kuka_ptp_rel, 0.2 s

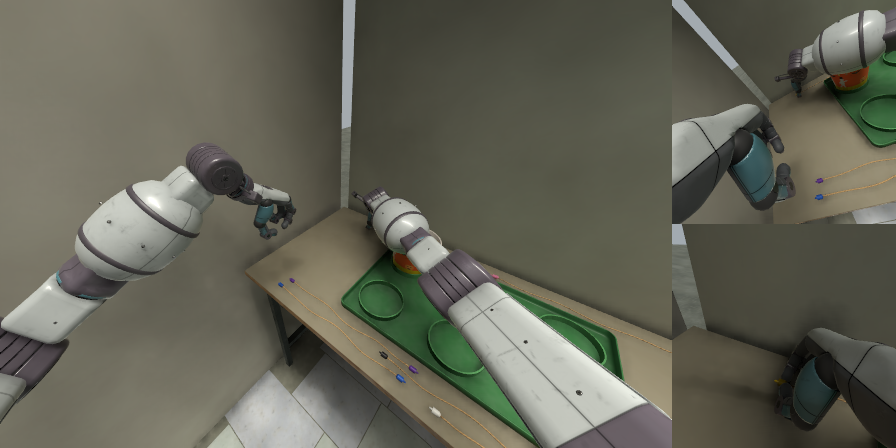R joints 91 6 -43 31 13 -60 72, 1077 -170 799, 16 19 -97, 72 -70 -2, 0, tips 25 44 132, 28 68 135, 9 54 86. L joints 79 43 -39 111 58 -85 18, 740 166 1024, 0 1 -100, -87 50 0, 10, tips 24 -37 133, 26 -80 135, 9 -55 93. Torso joints 440. Base. Head 0 35. Camera 223 0 1412, 82 0 -57, 0 -100 0

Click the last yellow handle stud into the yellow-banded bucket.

R: PTP_REL {A1 -0.44, A2 0.82, A3 0.18, A4 2.28, A5 0.07, A6 -1.41, A7 0.00}
R: GRIP(0.4)
R: SET_thumb({thumb_x 0.1, thumb_y -0.5, thumb_z 1.0})
R: SET_middle({middle_x 0.0, middle_y 0.2, middle_z -1.2})
L: PTP_REL {A1 0.25, A2 0.02, A3 -0.32, A4 0.47, A5 -0.73, A6 -0.11, A7 -0.15}
